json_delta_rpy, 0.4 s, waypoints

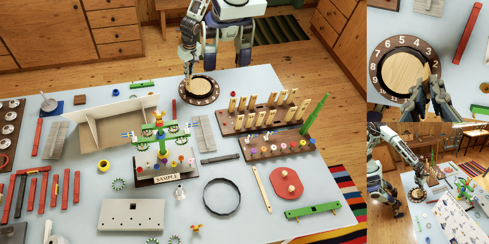R 440 -360 146, 0 0 -100, 42 -91 0, 9. Base. Camera 1403 -585 1108, -57 12 -81, 20 98 0

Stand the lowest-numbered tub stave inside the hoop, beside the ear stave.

{"arm": {"position": {"x": -5.1, "y": 6.0, "z": -15.8}, "rotation": {"roll": -0.6, "pitch": 0.1, "yaw": -0.1}, "grip": 0.00}, "base": {"forward": -0.1, "left": 0.0, "turn_left": 0.0}}
